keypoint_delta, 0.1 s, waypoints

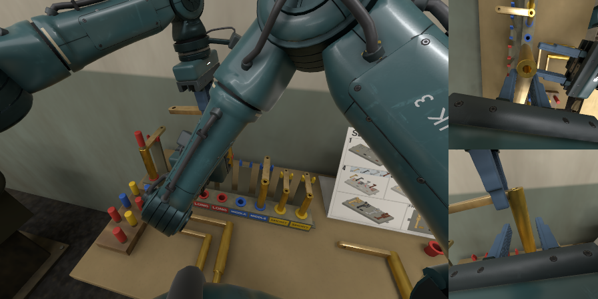R -14 255 356, 36 0 93, 92 -17 -35, 43. L -33 211 393, 19 98 -2, -36 5 -93, 24. Base. Camera 571, 0 64 77, 100 0 0

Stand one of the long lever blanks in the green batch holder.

R497492475502509498503522496 L501500499506500522492502478 B500500500
